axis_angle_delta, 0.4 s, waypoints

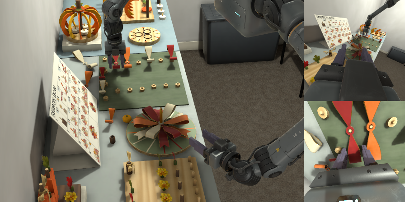R 377 -523 39, 0 0 -100, -97 25 0, 46. L 317 284 221, 33 -95 -1, -95 -33 -1, 49. Base. Camera 838 1339 1255, -26 -76 -60, -94 34 -2

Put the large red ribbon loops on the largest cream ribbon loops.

right position: 0.1 0.0 0.0; rotation: -0.13 -0.99 -0.03 0.1; gripper: 3.0
left position: 0.0 0.0 0.0; rotation: -0.28 0.23 -0.93 0.1
base: 0.0 0.0 0.0
